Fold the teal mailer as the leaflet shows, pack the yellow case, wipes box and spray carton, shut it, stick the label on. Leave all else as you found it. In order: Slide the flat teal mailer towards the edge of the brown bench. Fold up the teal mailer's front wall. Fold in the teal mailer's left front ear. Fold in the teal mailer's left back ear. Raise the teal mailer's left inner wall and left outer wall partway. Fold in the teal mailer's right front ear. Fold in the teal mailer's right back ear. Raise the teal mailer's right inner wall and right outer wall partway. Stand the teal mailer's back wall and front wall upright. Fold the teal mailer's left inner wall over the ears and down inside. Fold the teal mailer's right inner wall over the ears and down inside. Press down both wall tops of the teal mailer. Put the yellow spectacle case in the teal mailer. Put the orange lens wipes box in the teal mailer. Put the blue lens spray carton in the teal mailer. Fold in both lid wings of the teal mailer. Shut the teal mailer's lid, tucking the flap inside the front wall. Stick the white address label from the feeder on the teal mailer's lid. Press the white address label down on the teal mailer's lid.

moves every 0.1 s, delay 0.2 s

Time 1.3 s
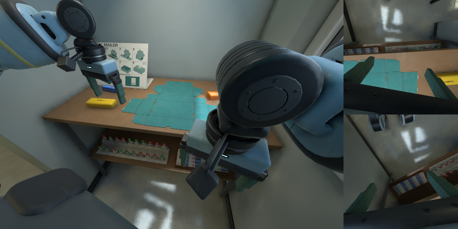C540 R520569278500600501410500543110e593526254 L444557338500600500410500543110e381526300 E526540

hold
R500497500 L500497500e501504503
R500490500e498502502 L500490500e502508506
R500482500e497502503 L500481500e504506508
R500476500e496495502 L500475500501500500500e506501508
R500474500501500500500e496490501 L500474500e506494506
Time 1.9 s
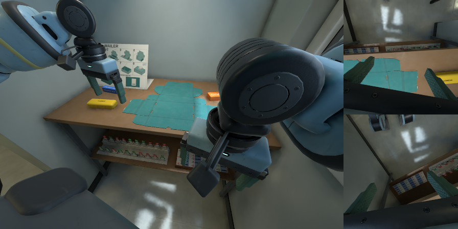C540 R521568278500600501410500543110e593529255 L445556338500600501410500543110e382530302 E526540

R500476499e496489501 L500476499e504486503
R500478500e496488500 L500477500e502480500
R500482500e496490500 L500481501e500478498
R500489500499500500500e497495500 L500489501499500500500e500482498
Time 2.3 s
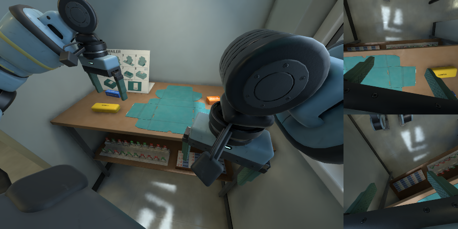C540 R522567280500600502410500543110e593535258 L446554340500600501410500543110e386537307 E526540

Re498503501
L500502500
hold
hold
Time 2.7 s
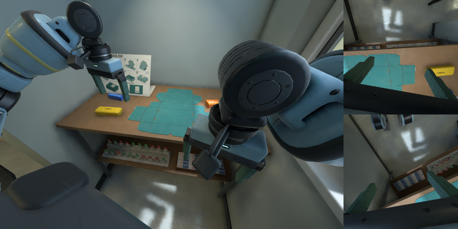C540 R522569282500600501410500543110e593539259 L447557342500600500410500543110e386536308 E526540

hold
B501501502
B506505507
B514512517
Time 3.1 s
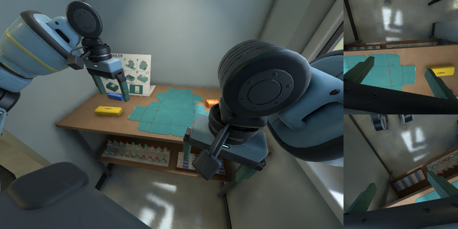C540 R522569282500600501410500543110e592540259 L447557342500600500410500543110e386536308 E526540

B522519527
B529525536
B534530543
R500500501 B537534548
